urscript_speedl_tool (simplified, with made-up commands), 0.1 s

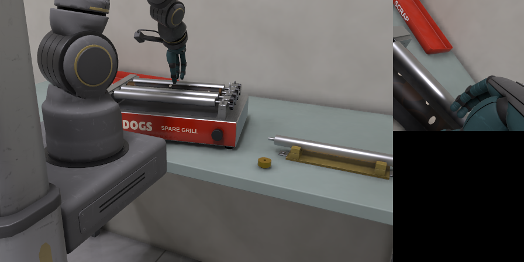R -51 259 1065, 1 100 5, 23 -5 97, 28, tips 13 19 105, 18 59 106, 4 60 105. Base. Camera 398, 0 36 93, 100 -1 0

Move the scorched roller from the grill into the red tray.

speedl(in_tool([0.000, -0.001, 0.069, 0.00, 0.00, 0.00]), a=5)
rq_move(168)
set_thumb([0.000, 0.000, 0.000])
set_index([0.000, 0.000, 0.000])
set_middle([0.000, 0.000, 0.000])
set_base([0.000, 0.000, 0.00])
